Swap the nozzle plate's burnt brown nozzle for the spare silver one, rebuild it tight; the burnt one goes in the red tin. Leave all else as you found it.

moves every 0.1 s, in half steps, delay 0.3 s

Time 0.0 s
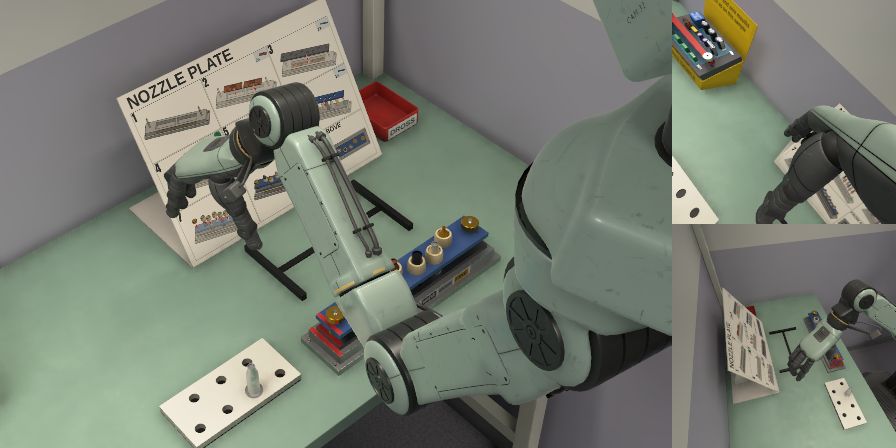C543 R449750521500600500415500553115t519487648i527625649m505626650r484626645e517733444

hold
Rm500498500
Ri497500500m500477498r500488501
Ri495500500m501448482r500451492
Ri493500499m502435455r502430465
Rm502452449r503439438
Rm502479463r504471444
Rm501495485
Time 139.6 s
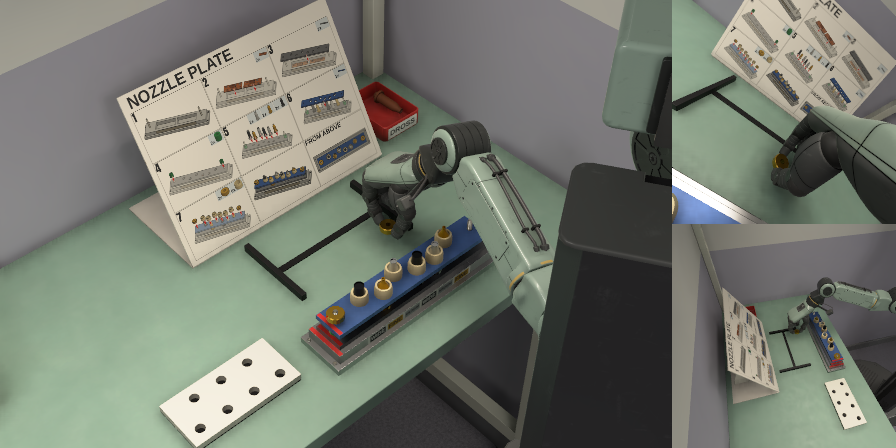C543 R514792563500600500434500575009t520537648i521578650m508552580r487549571e572749466

R500492500
Rt501510498m500501499r500502499
hold
hold
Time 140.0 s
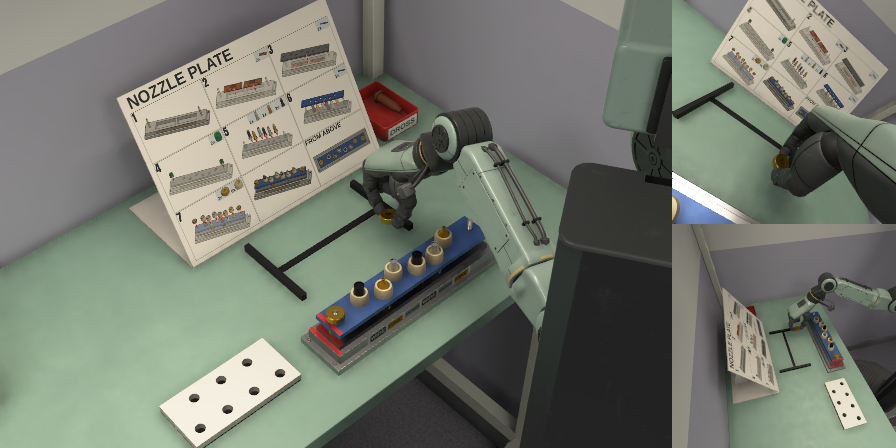C543 R514787563500600500434500575010t520537648i521578650m508553577r487550568e571748467

R500488500501494498500
R500474500501488498500
R500458500500480500500
R500448500499474502500
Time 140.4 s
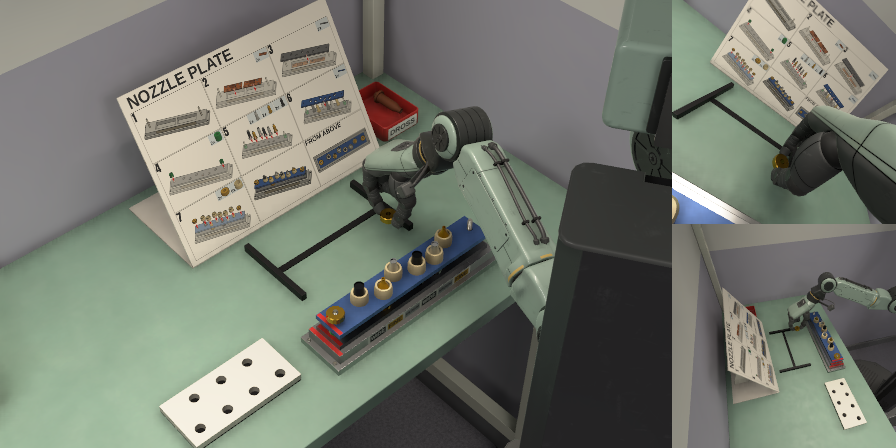C543 R514786563500600500433500575010t520537648i521578650m508554576r487552567e571748467

R506448499500476500500
R510456497500478500500
R518468494498480499500
R527476491498480499500
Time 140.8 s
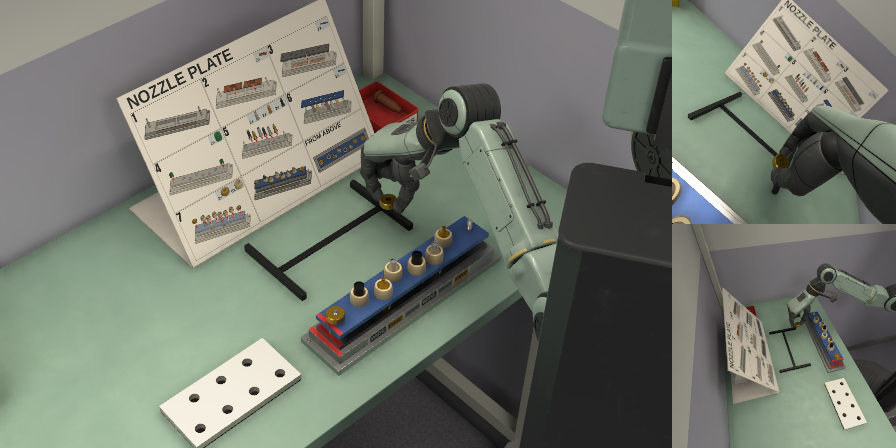C543 R514778563500600501424499565010t520537648i521578650m508554576r487552567e571747471

R539486490499478502500
R548494487499476502500
R556498483498472499500
R563498481498468499500
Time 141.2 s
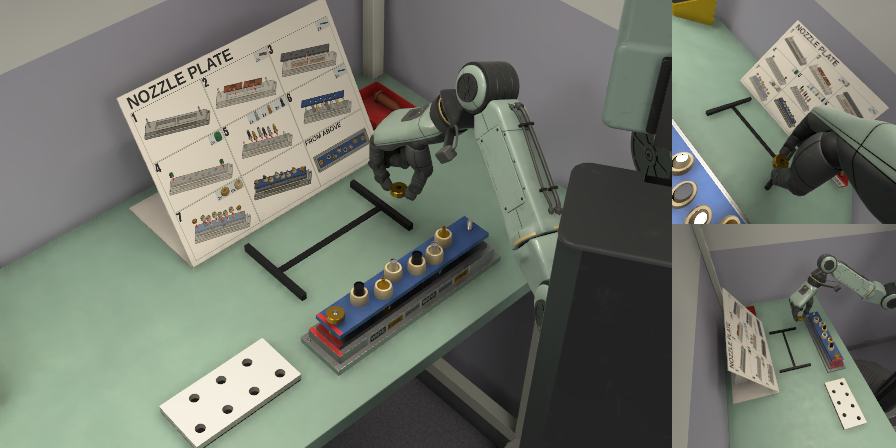C543 R519770561500600501413500550010t520537648i521578650m508554576r487552567e571746474

R566500480498466499500
R564500479498468499500
R559502483498470499500
R552506485498472499500
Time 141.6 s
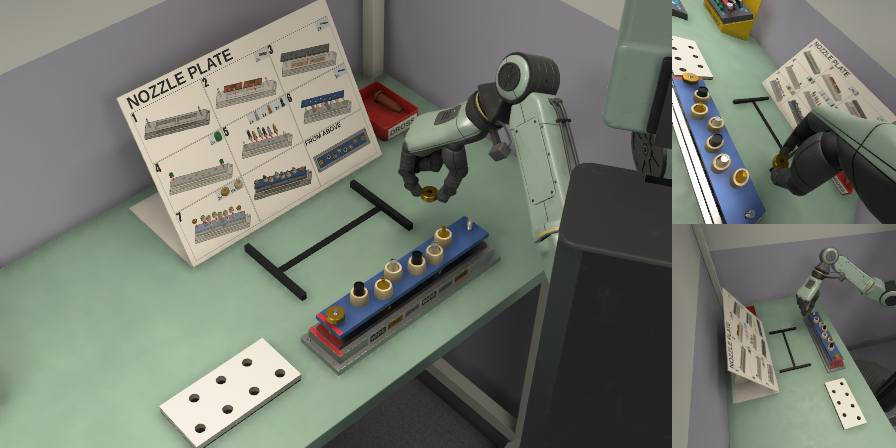C543 R532770558500600501405499530010t520537648i521578650m508554576r487552567e576746475

R540514488498476499500
R526522493498482499500
R512522497498490499500
R501516498498496499500
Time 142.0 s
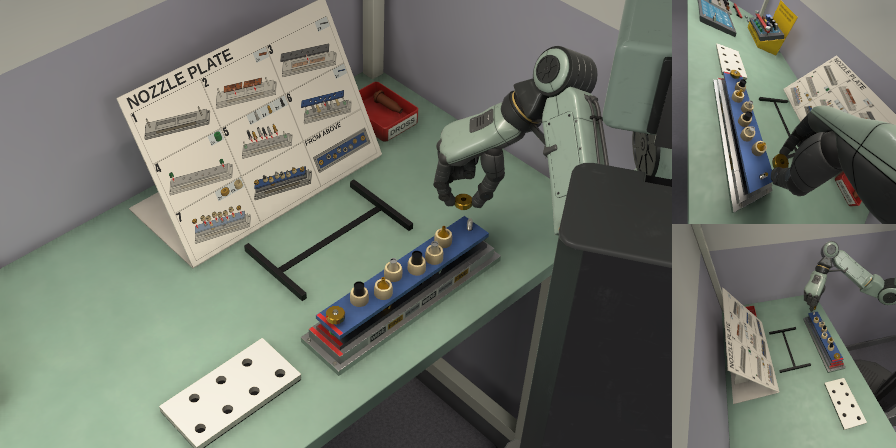C543 R544771554499600501400499508010t520537648i521578650m508554576r487552567e579746477

R498508499
hold
hold
R500502500
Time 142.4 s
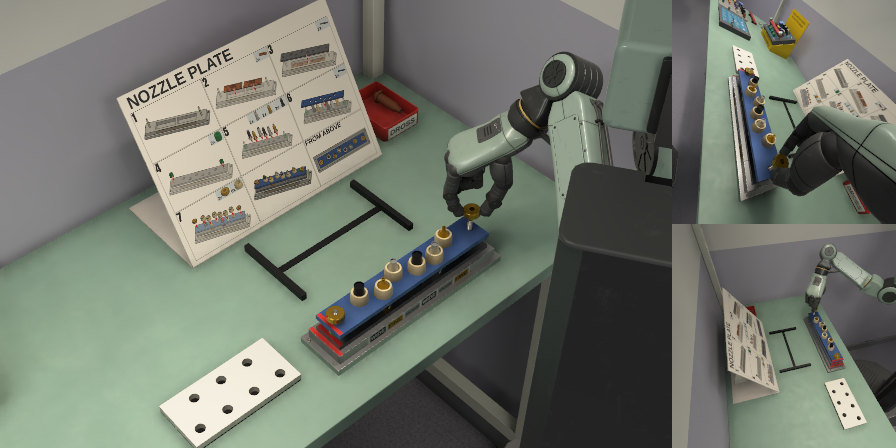C543 R546775553500600500400500501010t520537648i521578650m508554576r487552567e580746477

R499504502
R499508502
R500512500
R500516500
R500516500
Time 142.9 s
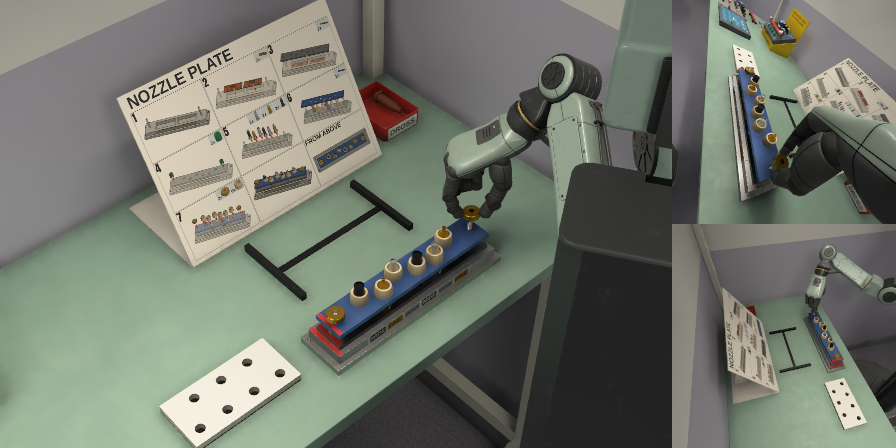C543 R546776553500600500400500501010t520537648i521578650m508554576r487552567e580746477

R500516500
R500514500500502500500
R500506500500514500500
R500502500500528500500
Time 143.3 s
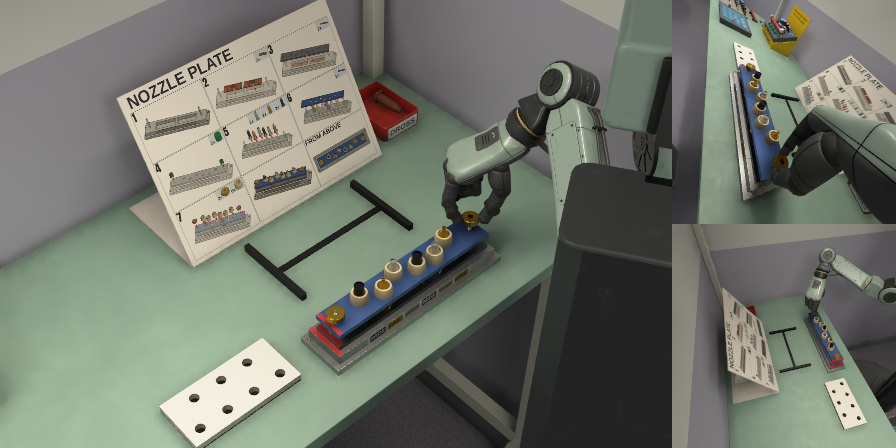C543 R546779553500600500400500501010t520537648i521578650m508554576r487552567e580746476

R500502500500546500500
R500502500501560498500
R500502500503566500500
R500500500502562501500
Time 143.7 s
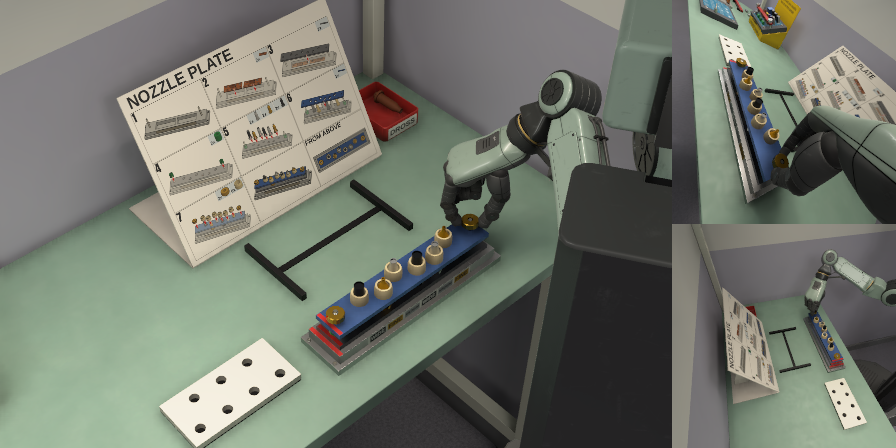C543 R546780553500600500401500516010t520537648i521578650m508554576r487552567e581747473

R500500500502540501500
R499502502
hold
hold
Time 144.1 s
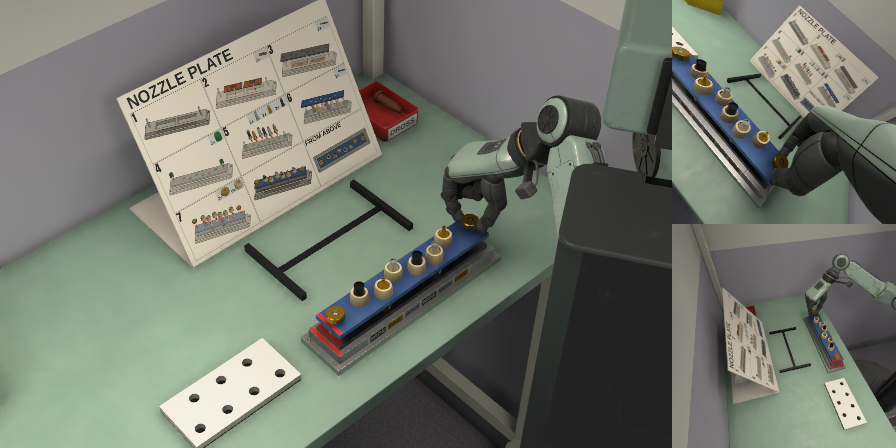C543 R546780553500600500418500557010t520536649i521578650m508554576r487552567e581750460

R478502496t501508498i501493498
R466502489t500503499i500497499
R490502477t502502500i500503501
R524502476500500500500
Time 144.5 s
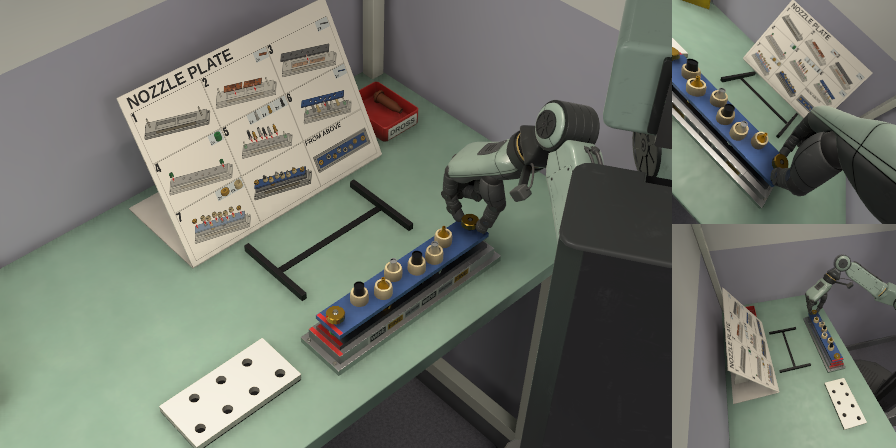C543 R545780553500600501420499560011t519536649i521577650m508554576r487552567e581751458

R545500504t500498500m500500501r500499501
R545500540m500499505r500498504
R514502554r500498504
R475502542i500489498
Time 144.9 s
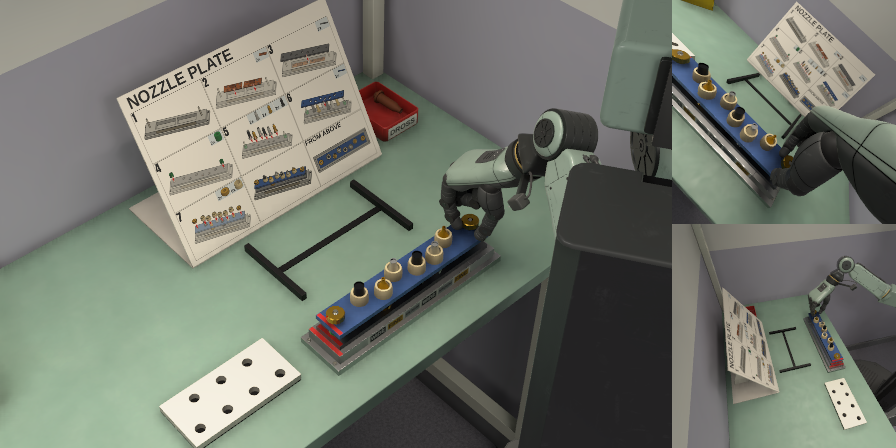C543 R546780549500600501420499560012t520536649i521581651m508554576r487552567e581751454

R453500499m500500503r500499503
R456498458i500499499m500499504r500499505
R489498443t505504500i500501500
R524500456t509510499m500500503
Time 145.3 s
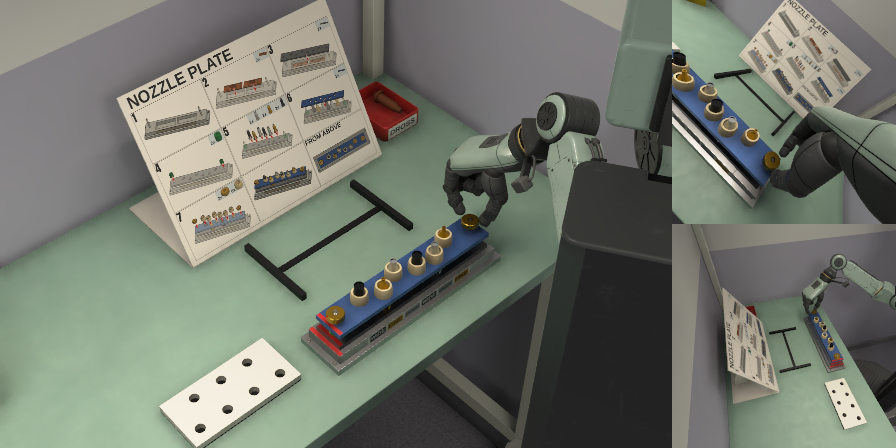C543 R546781558500600500420500560014t519532649i521578650m508553581r487550571e580750462

R547502501m500500502r500500502
R544502544t500501500m500500503r500500502
R513502558m500500502
R476502540i500489498
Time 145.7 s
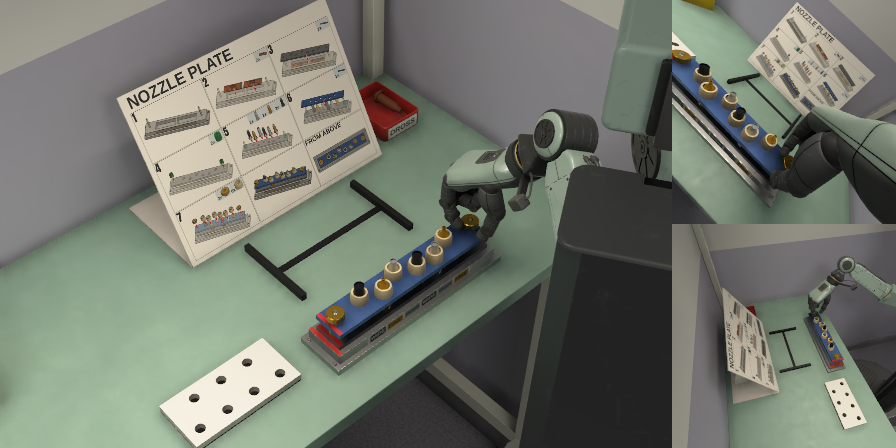C543 R546780548500600501420499559013t520534649i521581650m508552585r487549576e581751454

R454498497i500496499m500501501r500500501
R456498458i500499500m500501502r500500502
R489500443i500501500
R526500457t509510499
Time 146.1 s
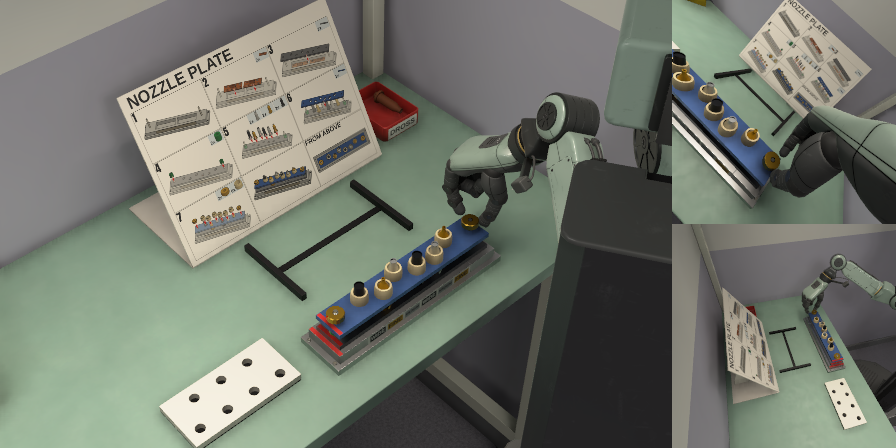C543 R546781558500600500420500560013t519533649i521578650m508552587r487549578e580750462

R547500501
R542502543t501501500
R513502558i499493499
R476502540t499499500i499489499
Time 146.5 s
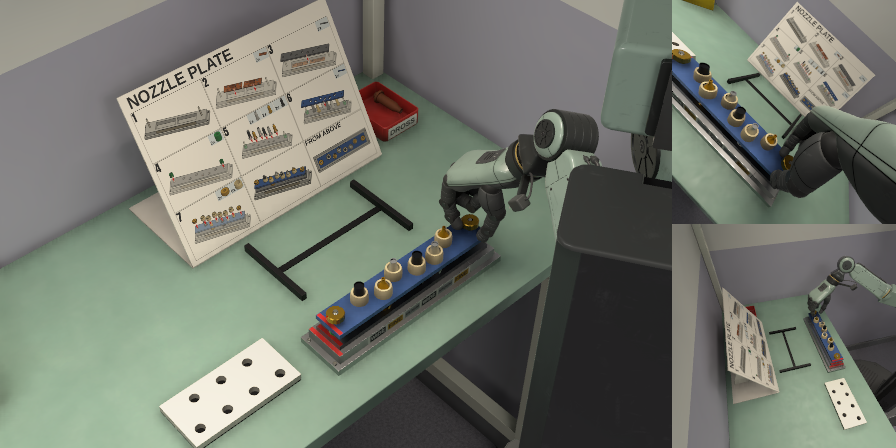C543 R546780548500600501420499559014t520534649i521581650m508553589r487549579e581751453

R454500497i499496500
R456498458i500499500
R489498443t505504500i500501500
R526500457t509510500
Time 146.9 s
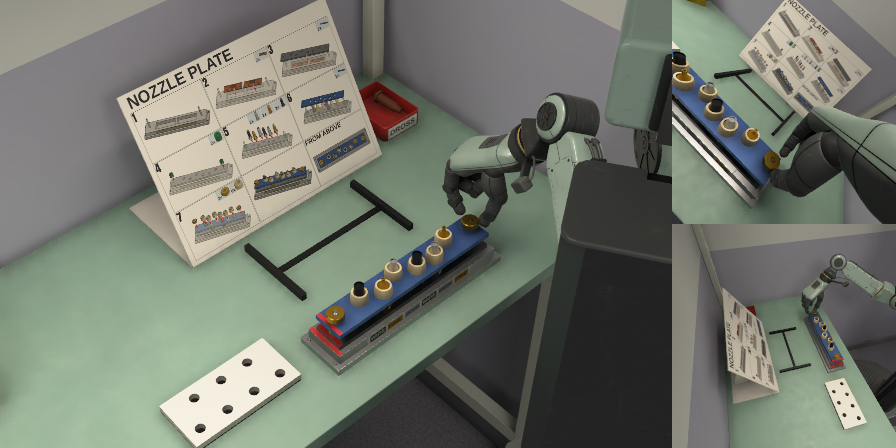C543 R547781558500600500420500559012t520534649i521578650m508553589r487549579e580750462

R546502503
R542502543t501501500
R514502557t499499500
R476502540i500489498
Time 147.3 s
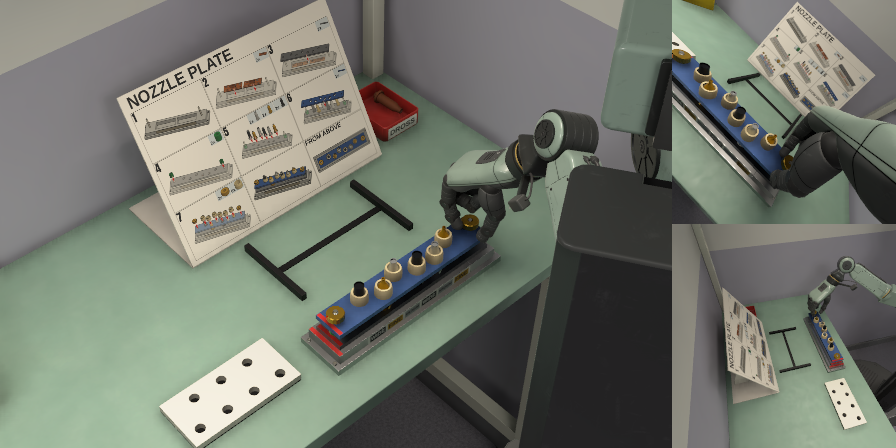C543 R545781549500600501420499560013t519533649i521578650m508553589r487549579e581751453

R454500497i500496499
R456498458i500499500
R489498443t505504499i500501500
R526500457t510510499
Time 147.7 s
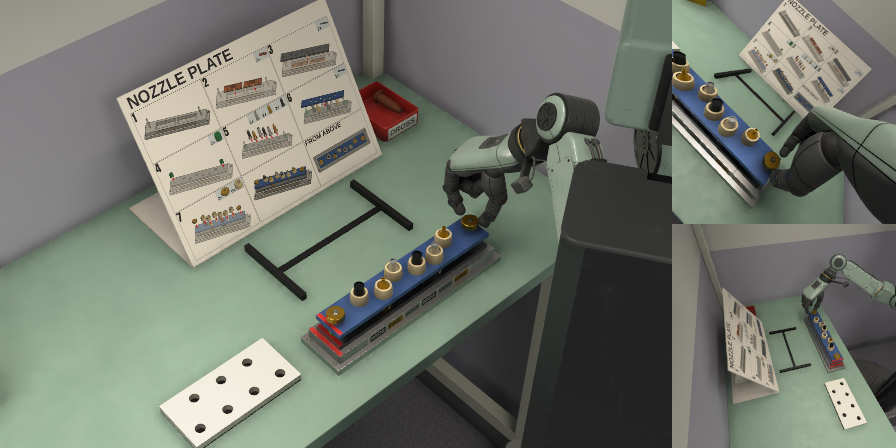C543 R546781558500600500420500560014t518532649i521577650m508553589r487549579e580750462

R547502501t504505499i500501500
R542502543t501501500
R514502557t499500500i499493499
R476502540i500489498
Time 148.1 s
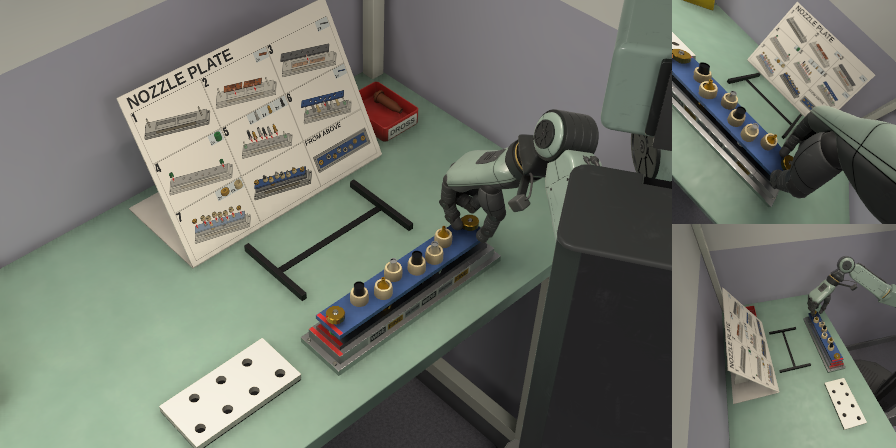C543 R545781549500600501420499560013t519533649i521578650m508553589r487549579e581751453

R454500497i500496499
R456498458i500499500
R489498443i500501501
R525500458t509510499
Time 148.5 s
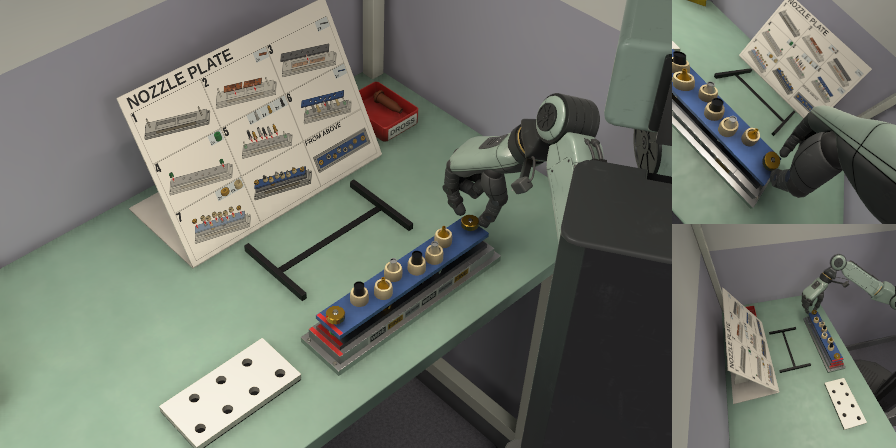C543 R546781558500600500420500560014t519533649i521577650m508553589r487549579e580750461

R546502503
R544502542t501501500
R514502557t499499500i499493498
R480502545i500489497
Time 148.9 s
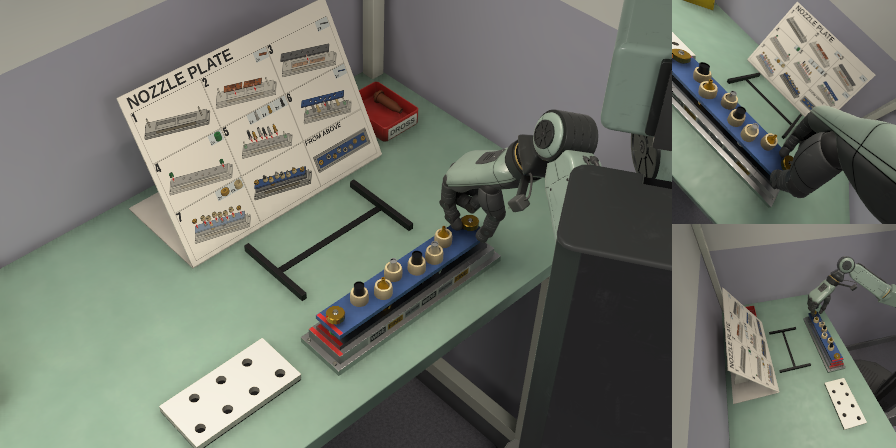C543 R546781548500600501420499559014t520534648i521581651m508553589r487549579e581751453

R474500523i500496499
R486498505i500501500
hold
hold
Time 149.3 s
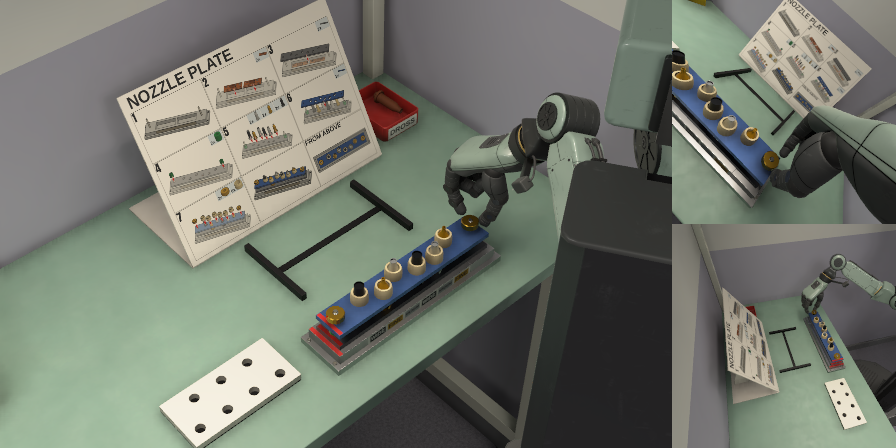C543 R546781559500600500420500560012t520534648i521577649m508553589r487549579e580750462

R481500475
R467500449t503502500
R490500441
R524500456t512510500
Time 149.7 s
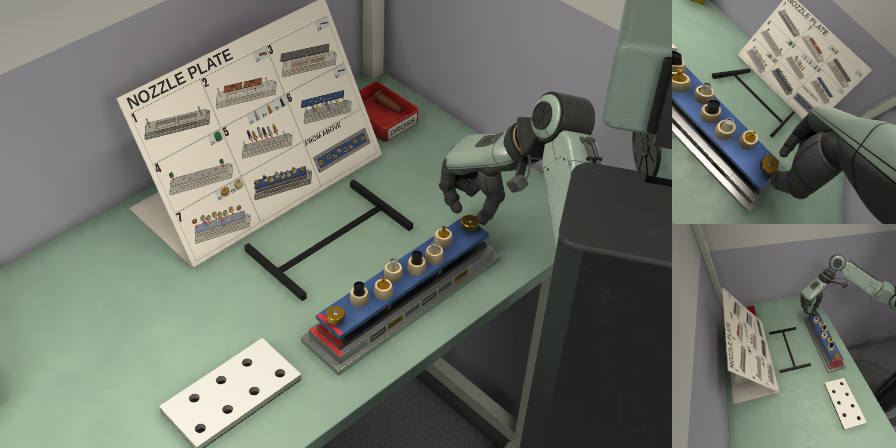C543 R546781559500600501420500560014t518533648i521578650m508553589r487549579e580750463

R546502503t504505500
R542502543t500501500
R513502558t498499500i499494499
R477502543i500489499
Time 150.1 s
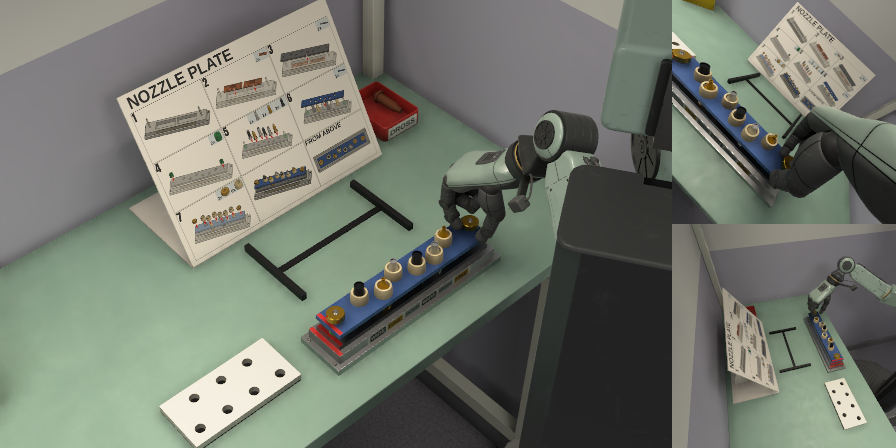C543 R546781548500600501420499559013t521535649i521581650m508553589r487549579e581751453

R456498498i500496500
R456498456t499499500i500499500
R489500443t505504500i500501500
R526500457t509510499
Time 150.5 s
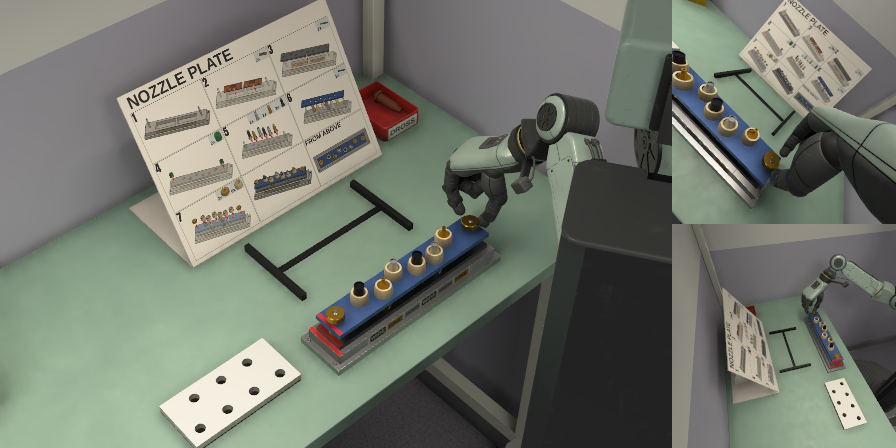C543 R546781558500600500420500560014t519533649i520578650m508553589r487549579e580750462

R546502503t503505499
R542502543t500501500
R514502557i499493499
R476502540i500489498
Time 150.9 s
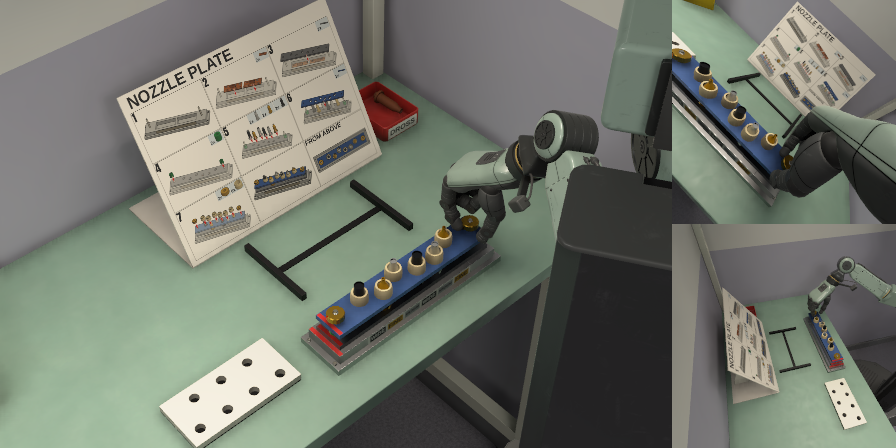C543 R546781548500600501420499559014t520534649i521582651m508553589r487549579e581751453

R454500497
R456498458i500499500
R489500443i500501500
R524500456t511509499
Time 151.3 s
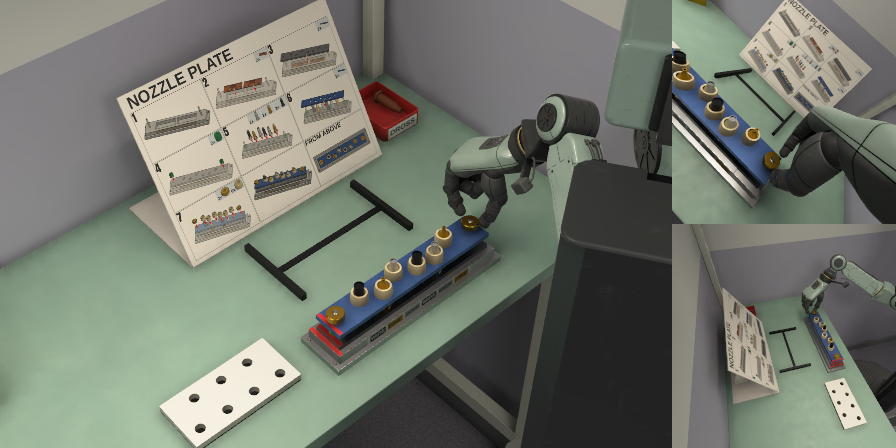C543 R546781558500600500420500560013t519533649i521577650m508553589r487549579e580750461

R546500503t504505499i500501500
R542502543t501501499
R514502557t499499500
R478502541i500489498
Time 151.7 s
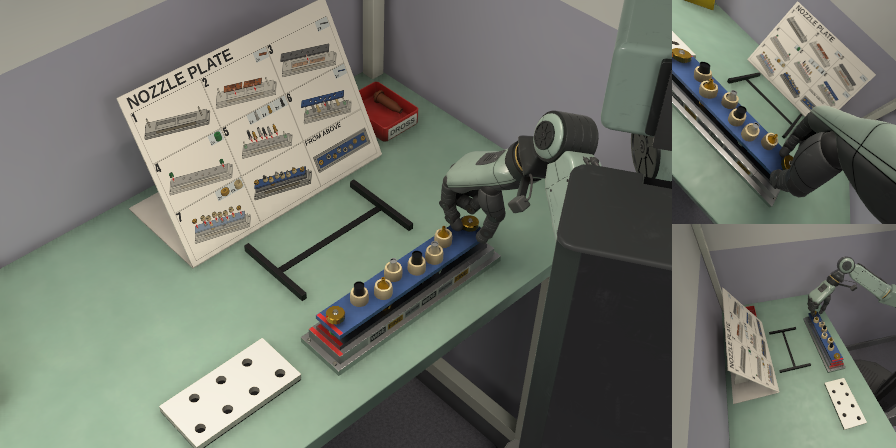C543 R546781548500600501420499559014t520534649i521581650m508553589r487549579e581751453

R454500497
R455498457t499500500i500499500
R489498443t505504500i500501501
R526500457t510510500
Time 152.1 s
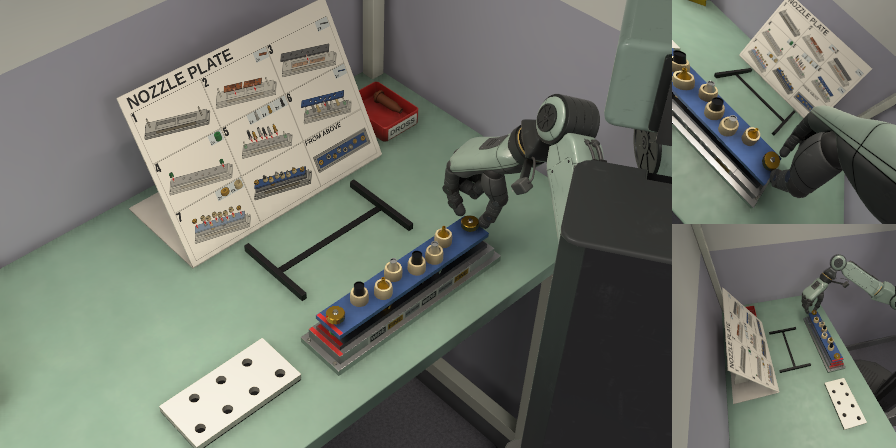C543 R547782558500600500420500559013t520534648i521578650m508553589r487549579e580750461

R547502501t504505500i500501500
R542502543t501501500
R513502558t499499500i499493499
R477502543i500489498
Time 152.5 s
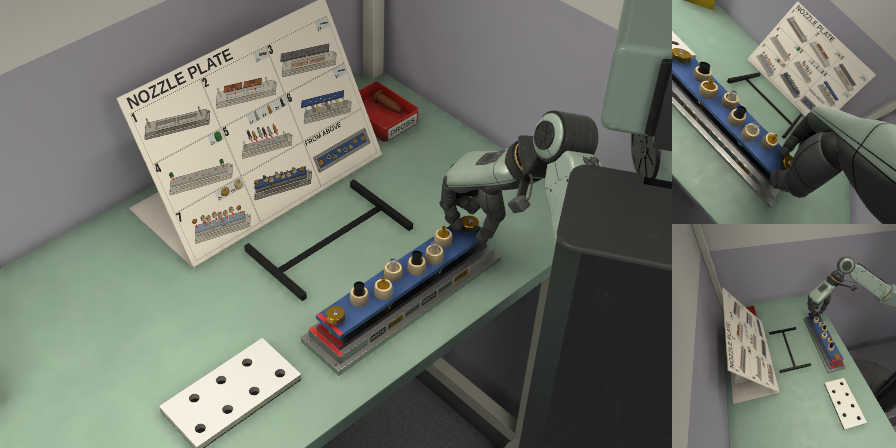C543 R546781548500600501420499559014t520534649i521581651m508553589r487549579e581751453

R454500497i500494499
R458498457t499500500i500499500
R489498443i500501500
R524500456t512509499i500502500
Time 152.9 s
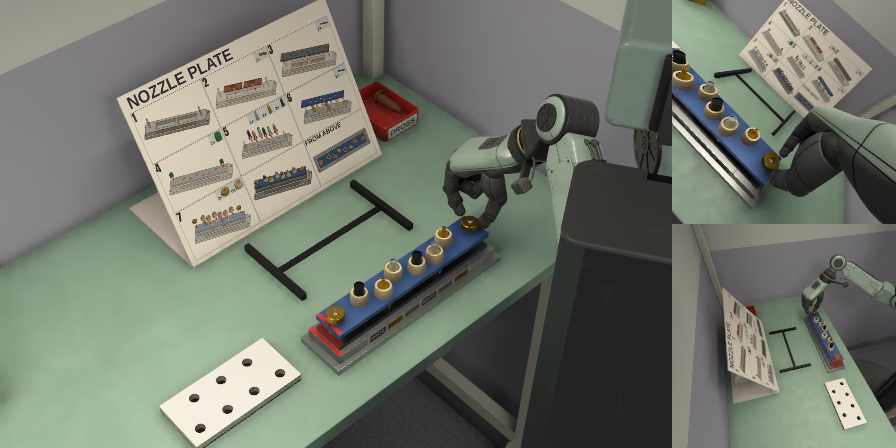C543 R546781558500600500420500560014t519532649i521577650m508553589r487549579e580750462

R547502501t505505499
R544502542t501501500
R513502558i499493499
R477502543i500489498
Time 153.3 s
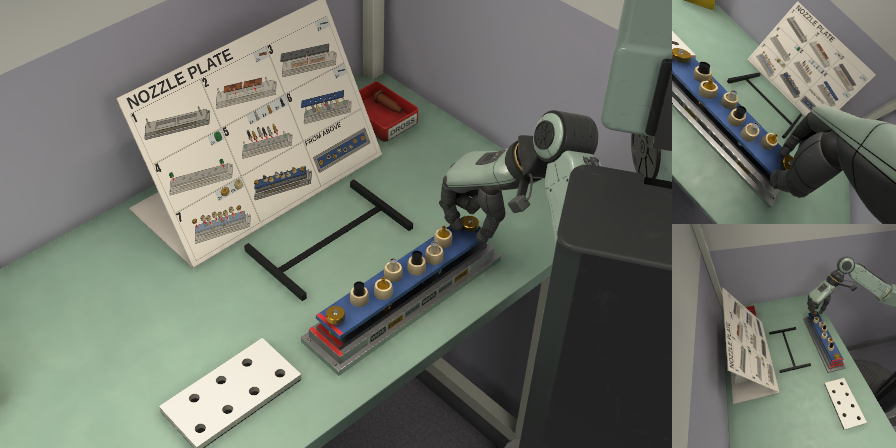C543 R545781549500600501420499560013t519533649i521578650m508553589r487549579e581751453

R454500497t499500500i500495499
R456498456i500499500
R489498443i500501501
R524500456t512509500
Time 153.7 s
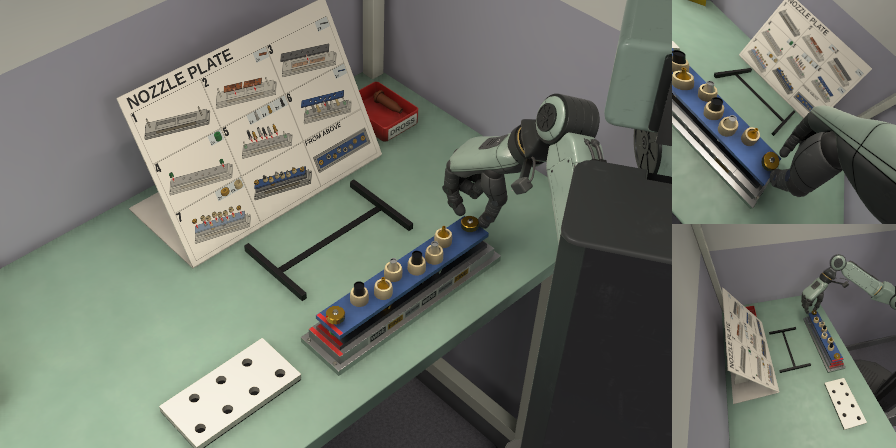C543 R546781558500600500420500560014t519532649i521577650m508553589r487549579e580750462

R547502501t505505499i500501500
R544502542t501501500
R513502558
R480502548i500488498
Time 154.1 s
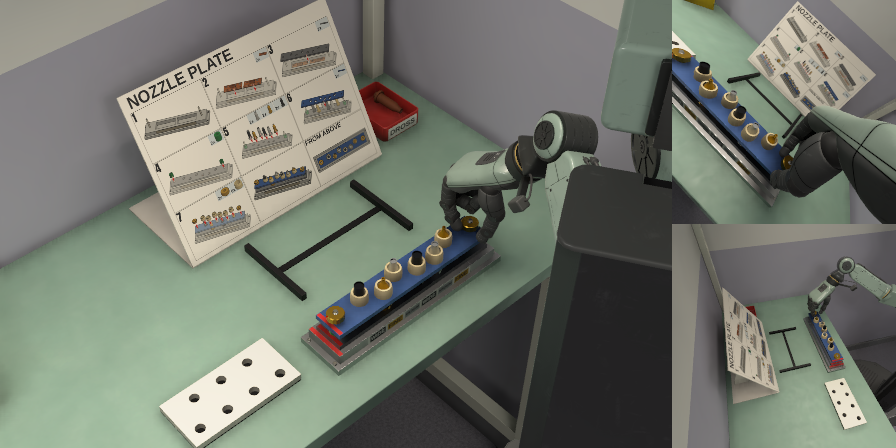C543 R546781548500600501420499559014t520534649i521581651m508553589r487549579e581751453

R474498523t499499500i500494499
R486496505t499500500i500499500
hold
Ri500502501
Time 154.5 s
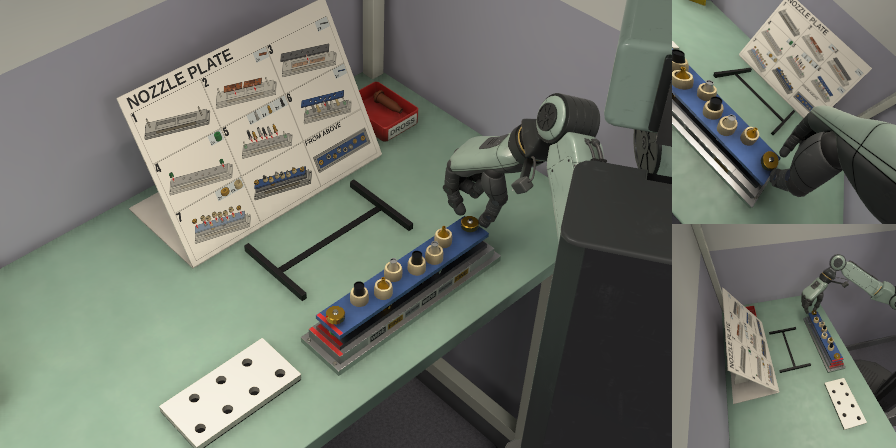C543 R547782558500600500420500559012t520534649i521578650m508553589r487549579e580750462

R498500496
R480500474t502502499
R468500450t503502499
R492500443
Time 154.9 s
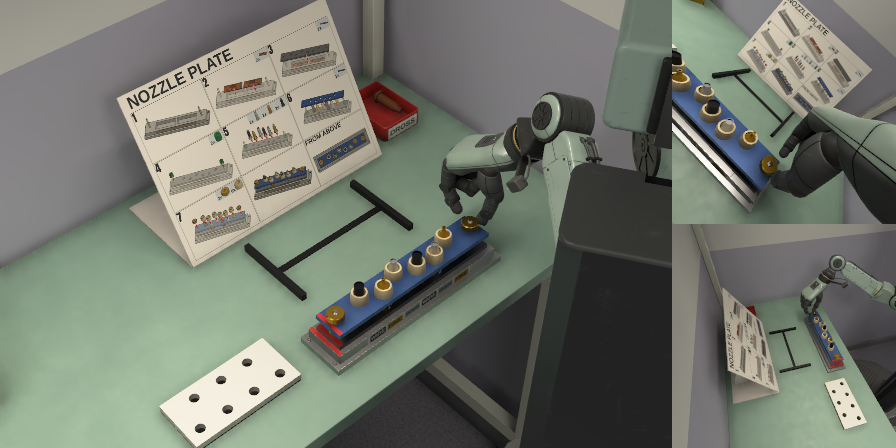C543 R546781559500600501420500560013t518533649i521578650m508553589r487549579e580750463

R524500453t516507500
R544500499
R541502542t500501500
R514504559t498499501i499494498
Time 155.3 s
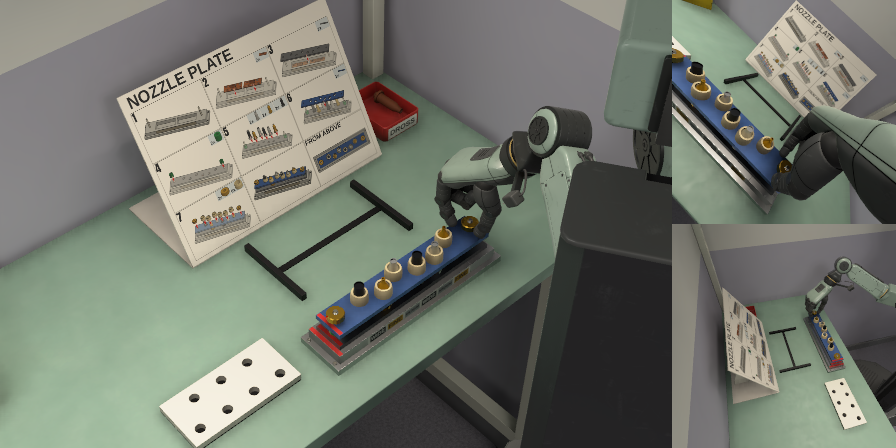C543 R544781550500600501420499559014t519532648i521578651m508553589r487549579e580751456

R484502546i499489497
R478500503i500495498
R487498467t499500500i500499500
R495498468i500501501
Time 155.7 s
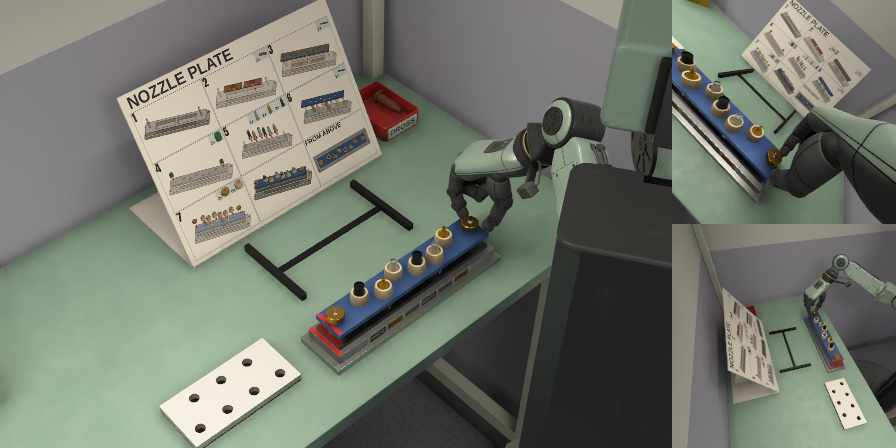C543 R548781557499600500420499559013t520534649i521579650m508553589r487549579e581750460

Rt504501500i500502501
hold
Rt501503500
Rt500507498i500493498
